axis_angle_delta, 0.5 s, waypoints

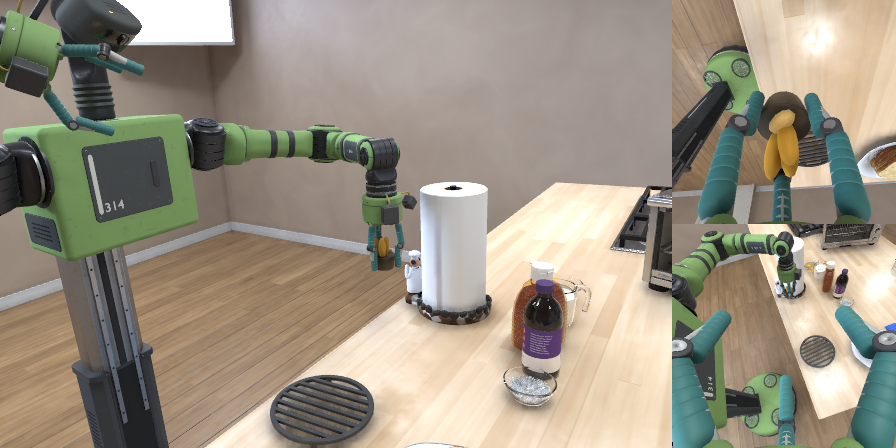R 323 -92 558, 21 88 -42, 93 -4 37, 102. L 438 358 178, 0 -1 -100, 94 33 0, 46. Camera 960 -456 545, -60 75 -28, 79 60 -7

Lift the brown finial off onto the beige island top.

right position: 0.0 0.0 -10.7; rotation: -0.73 -0.65 -0.21 0.1
left position: 0.0 0.0 -10.6; rotation: 0.05 -0.95 -0.31 0.1; gripper: 2.5
